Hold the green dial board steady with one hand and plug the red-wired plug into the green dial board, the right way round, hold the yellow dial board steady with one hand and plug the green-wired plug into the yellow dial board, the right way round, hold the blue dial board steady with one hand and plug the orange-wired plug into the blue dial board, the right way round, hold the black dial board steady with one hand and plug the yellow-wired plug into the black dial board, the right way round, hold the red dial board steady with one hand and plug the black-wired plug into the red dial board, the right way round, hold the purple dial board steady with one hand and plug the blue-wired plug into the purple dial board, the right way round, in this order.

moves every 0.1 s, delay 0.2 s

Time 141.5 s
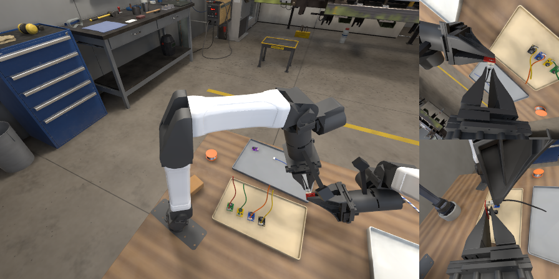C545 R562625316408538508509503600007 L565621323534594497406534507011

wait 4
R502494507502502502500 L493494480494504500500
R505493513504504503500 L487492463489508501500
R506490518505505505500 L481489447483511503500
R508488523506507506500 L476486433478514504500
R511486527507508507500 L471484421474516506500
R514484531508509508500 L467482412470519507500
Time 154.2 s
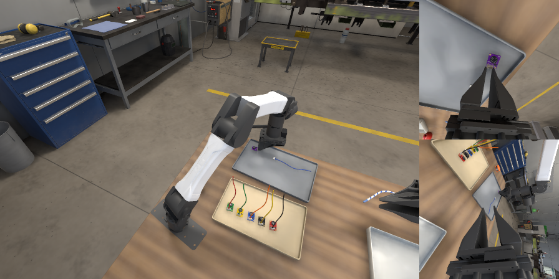C545 R610626312426544551477412542019 L555663398503600495527504596012

L503497500500500498497
L502498500500500498497
L502497501500500498497
L502498500500500498497
L502497500500500498497
L502494500500500498497
L504479499501501497505
R501498501502499497500 L507461495503504495500
R496500501502497498500 L518451483503513492500
R491502501501495499500 L531452467503525490500
R487503501502493499500 L543461452503533489500
R486505501502493499500 L545469443503537489500
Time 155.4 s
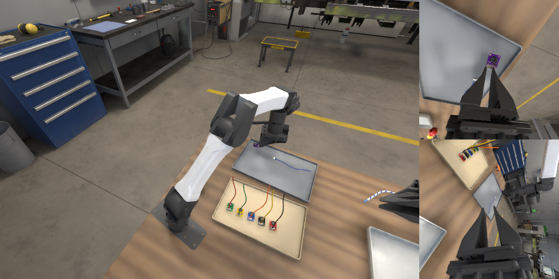C545 R610626312425544550476412541019 L558653394507600496536501593012

R488505500503493499500 L538475437502538490500
R488505500503493500500 L531477435502538490500
R488505500502493500500 L529479433502537490500
R488504500502493501500 L529480432502537489500
R488503500503493500500 L524481430502537488500
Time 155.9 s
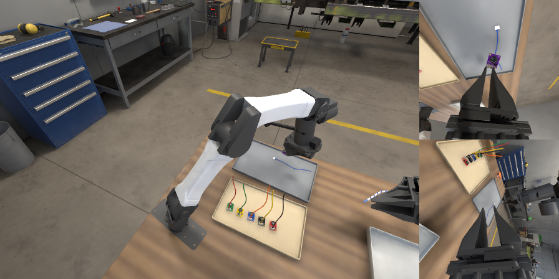C545 R604627312421543544469411533019 L577641365520598491583488554012

R487502500503493500500 L519480428502537488500
R487502500503494500500 L513480427502537488500
R487502500503494500500 L510481428502536488500
R486502501503495500500 L503485435501532489500
R484501502503495500500 L500487446501527490500
